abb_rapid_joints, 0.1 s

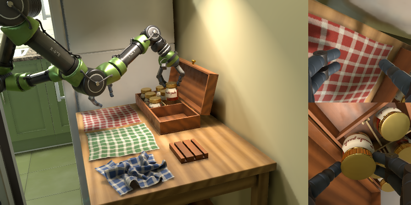R joints -29 35 82 -28 -86 -125, 661 56 146, 9 16 -98, -88 47 0, 43, tips 0 -33 144, 12 27 146, -12 27 146. L joints -22 -36 139 -46 -56 -128, 372 214 66, 39 13 -91, 86 31 41, 59, tips 0 39 145, 12 -37 147, -12 -37 147. Torso joints 586. Base. Camera 267 -1223 522, 22 92 -33, 96 -26 -7
T_ROB_R: MoveAbsJ [-28.8,35.1,82.4,-27.6,-85.9,-125.0], vmax, fine, tool0;
T_ROB_R: g_MoveTo 43.1;
T_ROB_R: Set_thumb [0.0,-33.4,144.3];
T_ROB_R: Set_index [11.5,26.8,146.5];
T_ROB_R: Set_middle [-11.5,26.8,146.2];
T_ROB_L: MoveAbsJ [-22.4,-35.6,138.6,-46.3,-56.3,-128.2], vmax, fine, tool0;
T_ROB_L: g_MoveTo 59.0;
T_ROB_L: Set_thumb [0.0,38.8,145.5];
T_ROB_L: Set_index [11.5,-37.4,146.6];
T_ROB_L: Set_middle [-11.5,-37.3,146.7];
Set_torso [585.9];
Set_base [0.0,0.0,0.0];

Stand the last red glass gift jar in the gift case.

T_ROB_R: MoveAbsJ [-29.5,35.4,81.3,-28.0,-85.5,-124.1], vmax, fine, tool0;
T_ROB_R: g_MoveTo 28.2;
T_ROB_R: Set_thumb [0.0,-2.8,134.3];
T_ROB_R: Set_index [11.5,1.8,138.3];
T_ROB_R: Set_middle [-11.5,1.8,137.2];
T_ROB_L: g_MoveTo 59.3;
T_ROB_L: Set_thumb [0.0,39.1,145.5];
T_ROB_L: Set_index [11.5,-37.7,146.6];
T_ROB_L: Set_middle [-11.5,-37.7,146.8];
